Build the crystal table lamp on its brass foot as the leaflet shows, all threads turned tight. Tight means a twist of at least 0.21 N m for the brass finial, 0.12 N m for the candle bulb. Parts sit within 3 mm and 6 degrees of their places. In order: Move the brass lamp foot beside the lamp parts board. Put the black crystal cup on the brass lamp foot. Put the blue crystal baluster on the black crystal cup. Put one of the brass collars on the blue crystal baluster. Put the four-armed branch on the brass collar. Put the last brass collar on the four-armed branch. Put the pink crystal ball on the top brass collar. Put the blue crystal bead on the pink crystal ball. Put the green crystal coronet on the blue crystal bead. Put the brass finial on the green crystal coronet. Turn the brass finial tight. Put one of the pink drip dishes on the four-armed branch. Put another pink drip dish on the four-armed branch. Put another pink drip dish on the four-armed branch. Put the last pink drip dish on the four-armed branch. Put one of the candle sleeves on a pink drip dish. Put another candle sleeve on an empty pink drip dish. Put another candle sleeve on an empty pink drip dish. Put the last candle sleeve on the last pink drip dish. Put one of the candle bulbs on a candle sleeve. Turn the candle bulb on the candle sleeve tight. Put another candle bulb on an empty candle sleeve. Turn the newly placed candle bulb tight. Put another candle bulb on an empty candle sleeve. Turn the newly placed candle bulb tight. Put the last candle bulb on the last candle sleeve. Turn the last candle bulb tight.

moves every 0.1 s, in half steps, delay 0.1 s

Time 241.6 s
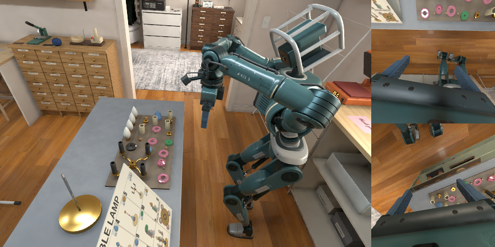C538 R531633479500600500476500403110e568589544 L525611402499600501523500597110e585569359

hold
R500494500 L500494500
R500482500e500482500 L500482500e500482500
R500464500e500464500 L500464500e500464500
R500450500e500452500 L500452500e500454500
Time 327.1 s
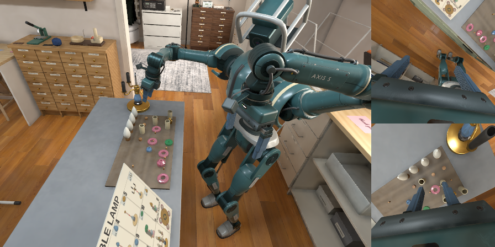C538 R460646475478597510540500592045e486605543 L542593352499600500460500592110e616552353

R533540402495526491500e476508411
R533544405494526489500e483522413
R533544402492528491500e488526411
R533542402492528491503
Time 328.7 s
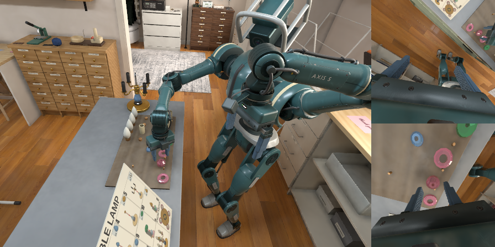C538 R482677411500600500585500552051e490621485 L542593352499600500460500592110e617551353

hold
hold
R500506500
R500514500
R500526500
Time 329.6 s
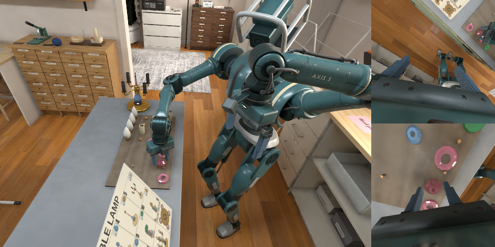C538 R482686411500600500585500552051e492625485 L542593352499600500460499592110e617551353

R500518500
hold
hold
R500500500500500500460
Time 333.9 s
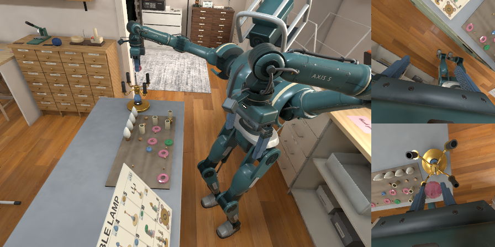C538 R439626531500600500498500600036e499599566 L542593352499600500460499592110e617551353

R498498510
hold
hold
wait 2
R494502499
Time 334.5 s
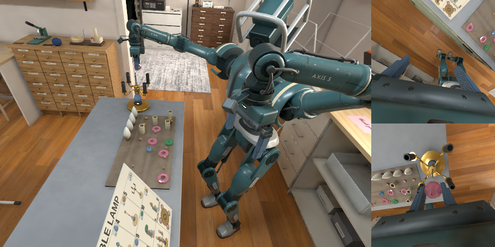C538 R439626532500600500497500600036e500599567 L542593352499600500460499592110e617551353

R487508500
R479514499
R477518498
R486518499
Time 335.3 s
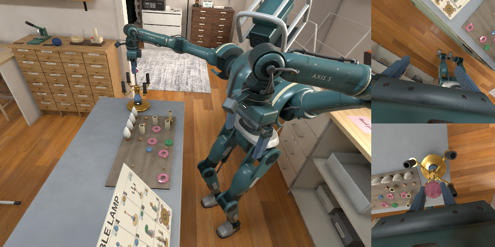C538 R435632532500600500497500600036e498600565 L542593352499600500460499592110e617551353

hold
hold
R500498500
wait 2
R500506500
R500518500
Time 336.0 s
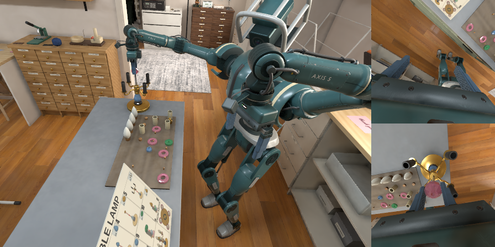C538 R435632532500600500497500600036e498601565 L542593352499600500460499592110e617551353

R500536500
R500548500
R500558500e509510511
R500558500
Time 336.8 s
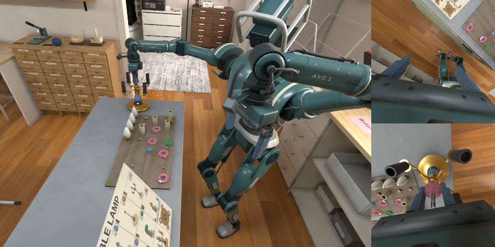C538 R435650532500600500497500600036e500605567 L542593352499600500460499592110e617551353

R500510500
hold
hold
R499500498500500500513
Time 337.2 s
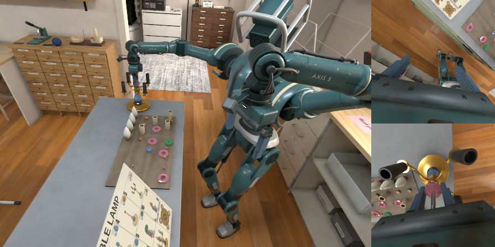C538 R435652532500600500497500600036e500605568 L542593352499600500460499592110e617551353

hold
hold
hold
R501496502
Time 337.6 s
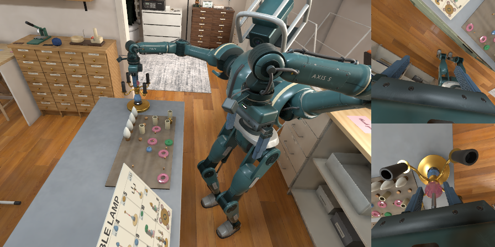C538 R435652532500600500497500600049e500605567 L542593352499600500460499592110e617551353

R501488502
R500472500
R502454499
R512444495500504500500
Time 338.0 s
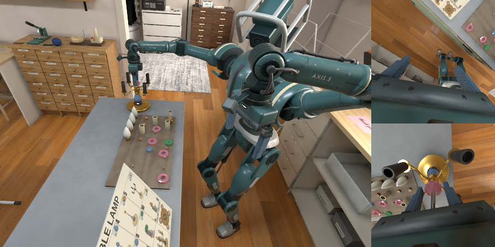C538 R435648532500600500497500600049e500604567 L542593352499600500460499592110e617551353

R528442487500514500500
R545452476500526500497
R554464465500534500500
R557480456499538498500
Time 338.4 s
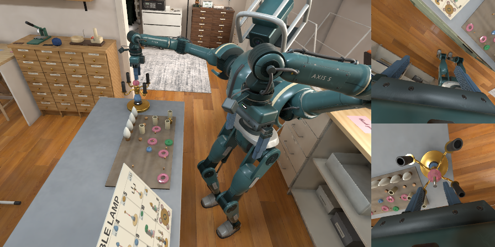C538 R443636527499600500514500599046e502602569 L542593352499600500460499592110e617551353

R556492448500538497500
R553506435500538497500
R550518425499540498500
R545530416499540498497
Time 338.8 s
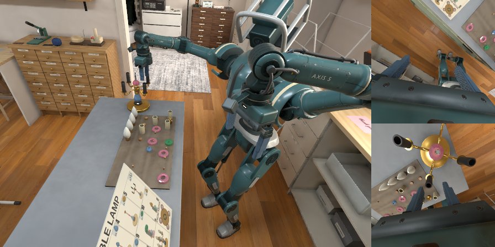C538 R453636516500600500537500593046e501603569 L542593352499600500460499592110e616551353

R537538413500540500500e473508468
R531544409500538500500e467510457
R527546405499536498500e463512450
R523548403499534498500
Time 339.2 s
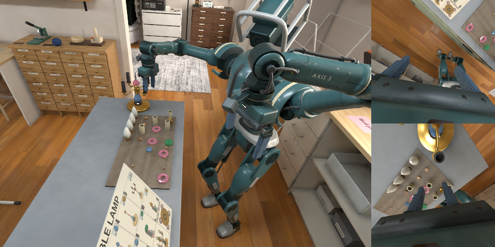C538 R461645495500600500564500577043e495605560 L542593352499600500460500592110e617551353

R519548404500532500500
R515550405500530500500
R512552402500530500500
R509550401498528501500
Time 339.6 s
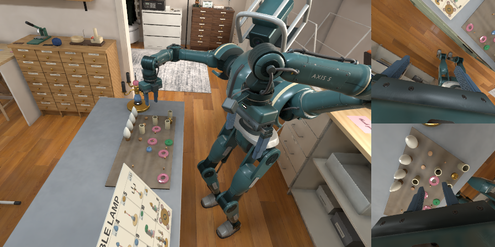C538 R464655477500600501578499562043e487610545 L542593352499600500460500592110e616552353

R506550401498526501500
R504552401498526501497
R502552402500524500500
R500552406500524500500
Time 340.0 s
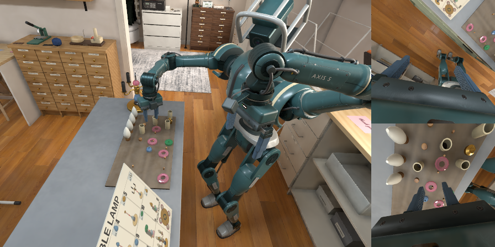C538 R466665456500600501589500546040e483616526 L542593352499600500460500592110e616552353

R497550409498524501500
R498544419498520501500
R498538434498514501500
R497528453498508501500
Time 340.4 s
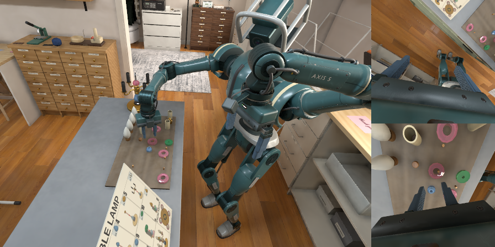C538 R465675438500600501595500532040e484620509 L542593352499600500460500592110e616552353

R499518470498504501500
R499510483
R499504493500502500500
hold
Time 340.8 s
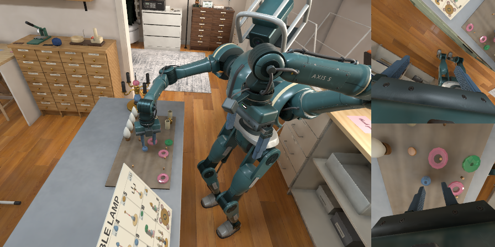C538 R465679433500600500596500529040e485621505 L542593352499600500460500592110e616552353

hold
R494498502499498498500
R488498505499494498500
R477496506500488500500
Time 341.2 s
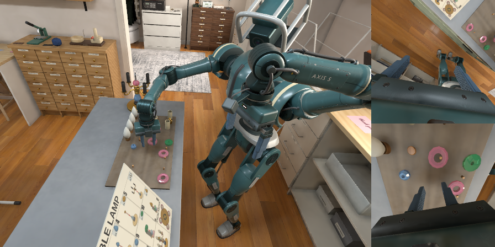C538 R464679433500600500596499529040e485621505 L542593352499600500460499592110e616552353

R467496507500484500500
R457498507500480500500
R451500510498478501500
R454500510498478501500
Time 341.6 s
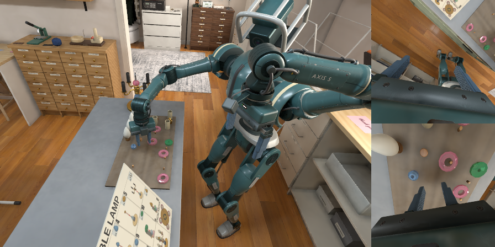C538 R457678434501600500591499541040e484620504 L542593352499600500460499592110e617552353

R461502509500482500500
R474502506500488500500
R484502503501492502500
R491502502
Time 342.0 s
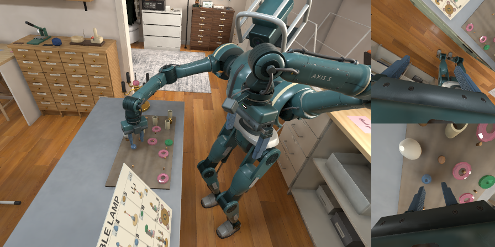C538 R450679436501600500586500551040e484619502 L542593352499600500460499592110e617552353

hold
hold
R500500500
hold
R496504501
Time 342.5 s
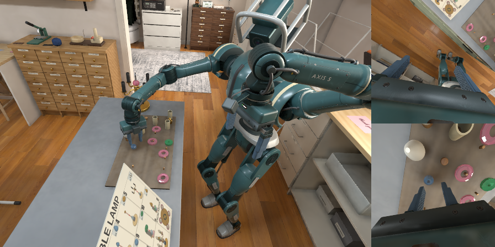C538 R449679436500600500585500552040e484619502 L542593352499600500460499592110e617552353

R491510502
R484522503
R481532503
R487536503
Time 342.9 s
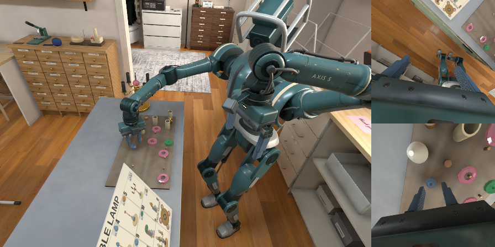C538 R446683437500600501585500552040e485620500 L542593352499600500460499592110e616552353

R496532501
R500524500
R500518500
hold
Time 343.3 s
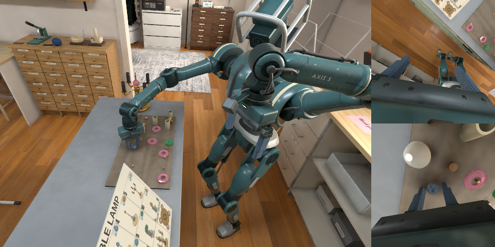C538 R446689437500600501585500552040e486622499 L542593352499600500460499592110e617552353

hold
R500500500
R500500500500500500460
hold
hold
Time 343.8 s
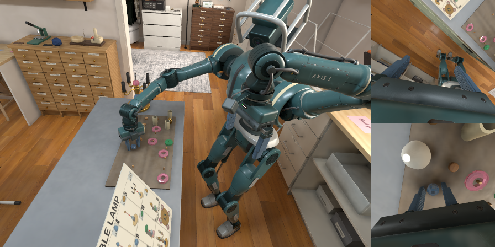C538 R445689437500600501585500552031e486623499 L542593352499600500460499592110e616552353

hold
hold
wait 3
R500492500
R500482500
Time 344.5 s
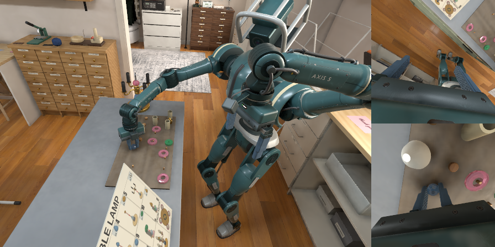C538 R446689437500600501585500552026e486622499 L542593352499600500460499592110e616552353

R498464501
R499450506
R498434517500494500500
R499424530499488498500
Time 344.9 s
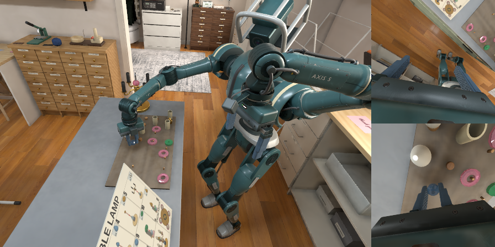C538 R445679438500600500584500554026e484618502 L542593352499600500460499592110e616552353

R495430554499480498500
R495440572500472500500
R493446586500466500500
R493446589502466499500
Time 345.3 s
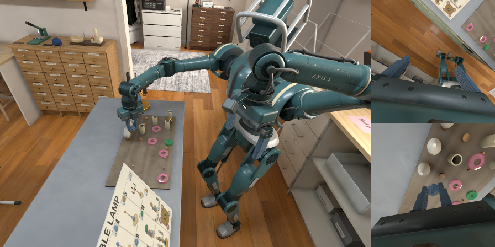C538 R444665452500600500573501569026e482612517 L542593352499600500460499592110e616552353

R492448590502464499500
R493450592500462500500
R494454593500462500500
R493454592500464500500
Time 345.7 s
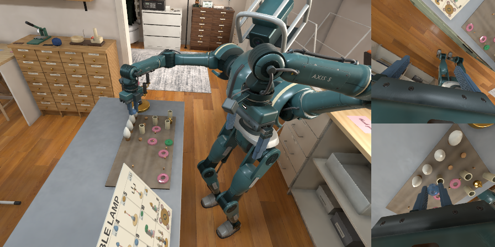C538 R443654471500600500552501585026e483608534 L542593352499600500460499592110e617552353

R493452594502464499500
R493452594502464499500
R491454593500464500500
R491454593500464500500
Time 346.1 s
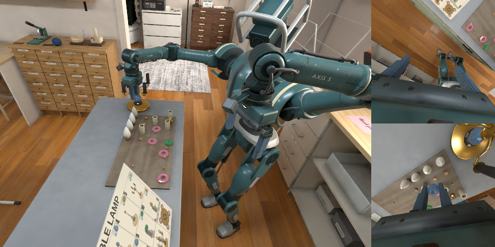C538 R441644491500600500528500596026e488604548 L542593352499600500460499592110e617552353

R491454593500464500500
R494454593502464499500
R493456594500462500500
R493458592500462500500
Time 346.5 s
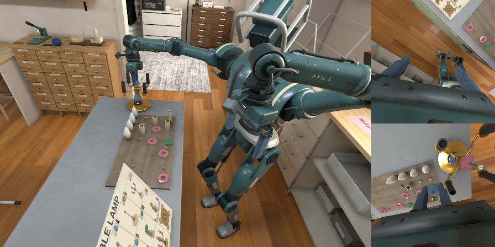C538 R439635511500600499501500600026e493600559 L542593352499600500460499592110e617552353

R493464589501464502500
R494468580501468502500
R494476568500474500500
R495484551502480499500
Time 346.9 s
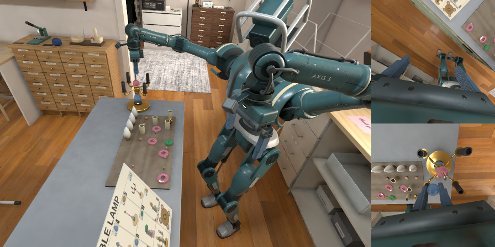C538 R438628528500600499478501598026e498598565 L542593352499600500460499592110e617552353

R497492534502486499500
R498496523500492500500
R499500511
hold
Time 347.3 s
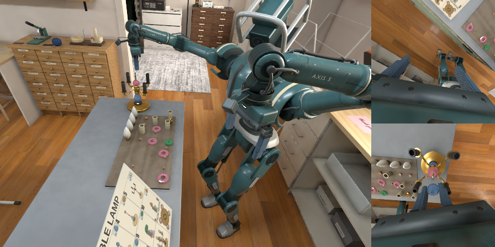C538 R438627533500600500471500596026e499598567 L542593352499600500460499592110e616552353

R500500500
hold
R500500500
R496504498
R492510496
R485516494
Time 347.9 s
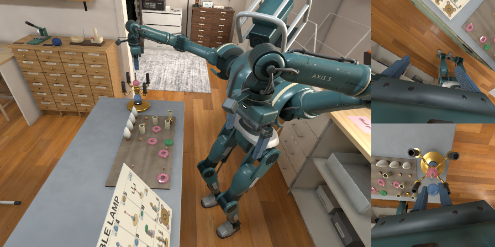C538 R437627533500600500472500596026e499598566 L542593352499600500460499592110e617552353

R485520494
R489520496
R496518498501500502500e501498502
R500514500
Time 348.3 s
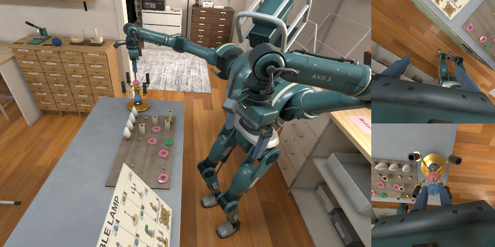C538 R435631532501600500472500596026e498599565 L542593352499600500460499592110e616552353

R500510500
R500508500
hold
hold
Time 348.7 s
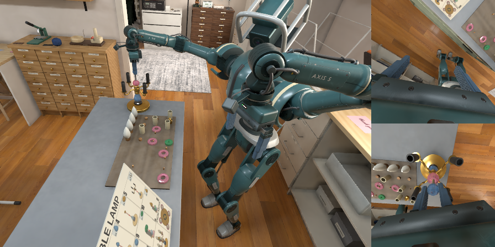C538 R435633532500600500472500596026e499599566 L542593352499600500460499592110e616552353

hold
R500506500
R500516500
R500530500
R500538500
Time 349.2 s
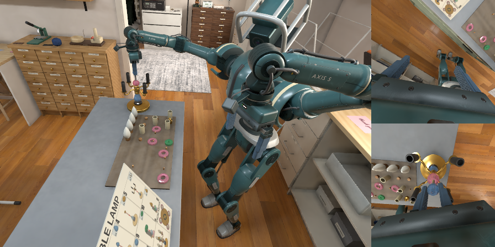C538 R435636532500600500472500596026e499600566 L542593352499600500460499592110e617552353

R500538500
R500528500
R500520500
R500514500
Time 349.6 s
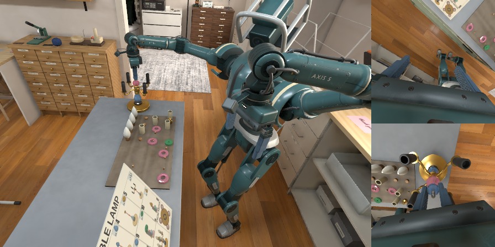C538 R435643532500600500471500596026e500602567 L542593352499600500460499592110e617552353

R500510500
hold
hold
R500502500500500500511
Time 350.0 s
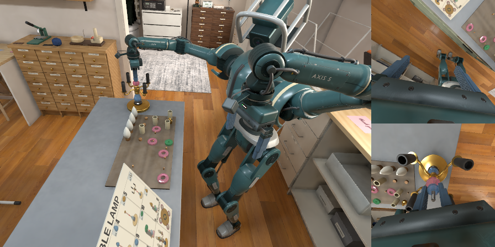C538 R435644532500600500472500596026e500602567 L542593352499600500460499592110e617552353

hold
hold
hold
R500498500
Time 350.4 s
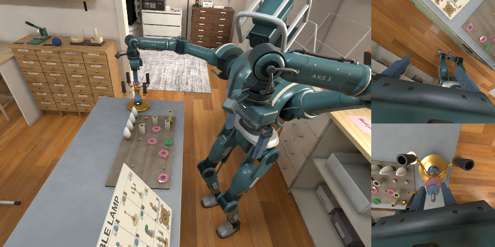C538 R435644532500600500472500596037e500602567 L542593352499600500460499592110e617552353

R500490500
R500480500
R500464500
R504452499500500500503
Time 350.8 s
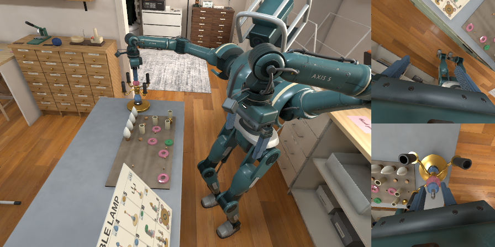C538 R435640532500600500471500596037e500601567 L542593352499600500460499592110e617552353

R527452495500496500500
R554464487500494500503
R576486473500492500500
R588508458502490499500
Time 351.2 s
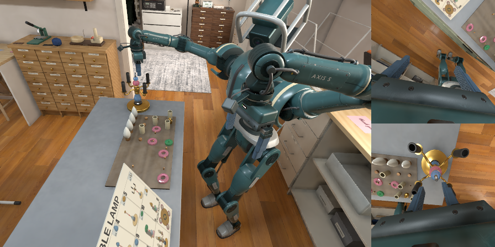C538 R445633529499600500468500595043e503600571 L542593352499600500460499592110e616552353

R587526446500490497500
R580534434499490498505
R571542426499490498500
R563546419499492498500
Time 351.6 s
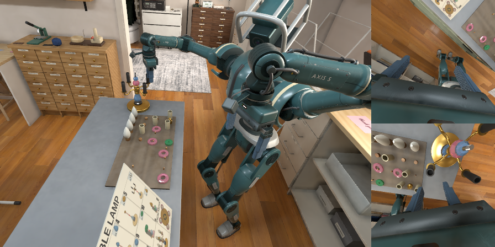C538 R461639516499600500461499592048e506602574 L542593352499600500460499592110e616552353

R556548417499492498500e476506478
R549550415500492500503
R543548415500494500500
R542552410499494498500
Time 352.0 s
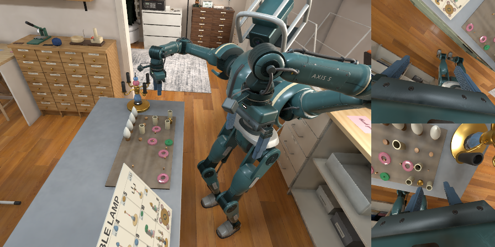C538 R472649498500600501456499590051e500604567 L542593352499600500460500592110e616551353

R537550410499494498500
R535550411500494500500
R534552409500494500500
R530552408500494500504e461524425
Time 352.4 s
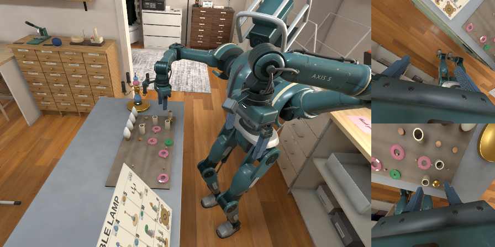C538 R480660479500600501452499588051e491610553 L542593352499600500460500592110e616551353

R527552407499496498500
R524548410498496501500
R524550413498496501500
R522548420500496500500
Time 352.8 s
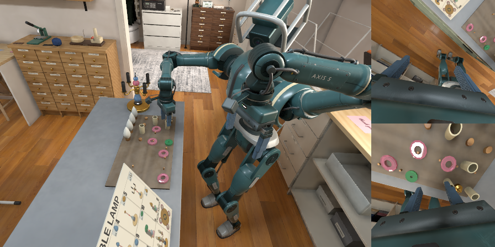C538 R485671460500600501450499586055e485615535 L542593352499600500460500592110e617551353

R518540431499496498500
R512532446
R509522464498498501500
R505514478
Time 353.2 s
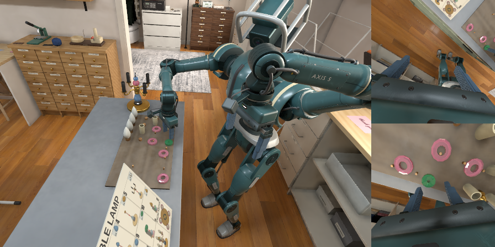C538 R488678448500600500448500585055e484620523 L542593352499600500460500592110e617551353

hold
R500502497
hold
hold
R500506500
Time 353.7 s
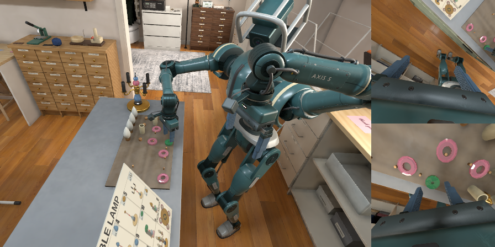C538 R488679447500600500448500585055e484620522 L542593352499600500460499592110e617551353

R500512500
R500524500
R500532500
R502536499
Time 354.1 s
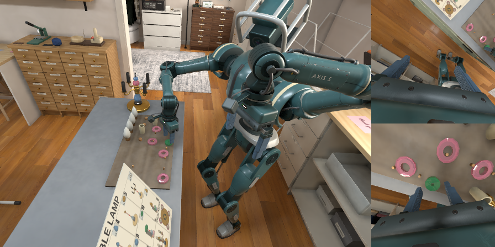C538 R489684447500600500448500585055e484623522 L542593352499600500460499592110e617552353

R502530499
R500522500
R500516500
hold
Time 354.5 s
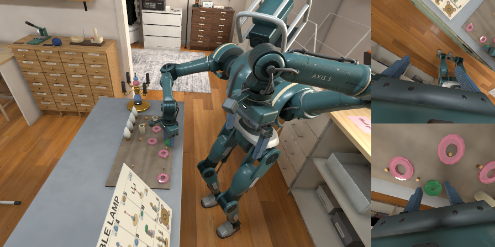C538 R489689447500600500447500585055e485625521 L542593352499600500460499592110e617552353

hold
hold
R498500501500500500460
R498500501500500500460
R500500500500500500460
